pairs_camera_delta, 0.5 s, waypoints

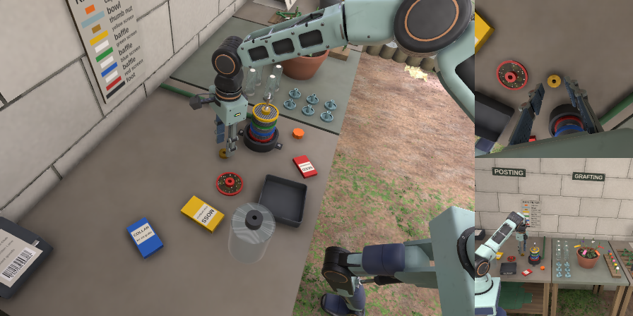R -36 -43 814, -8 63 78, -51 -69 51, 48. Base. Camera 666, 8 -62 -78

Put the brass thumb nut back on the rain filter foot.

position x=-3 y=+20 z=+24 rotation rx=+0.1 ry=+0.4 rz=+0.1 | base forward=+0 left=+0 turn_left=+0.0
